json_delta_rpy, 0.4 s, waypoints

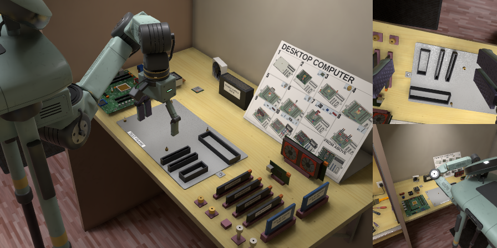R 417 -195 1081, 0 -1 -100, -19 98 -1, 101. Base. Camera -71 -976 1761, 48 65 -60, 80 -59 0

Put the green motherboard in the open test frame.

{"arm": {"position": {"x": 44.2, "y": 135.7, "z": -31.5}, "rotation": {"roll": 0.7, "pitch": 0.2, "yaw": 20.5}, "grip": 0.48}, "base": {"forward": -0.2, "left": 0.0, "turn_left": 0.0}}
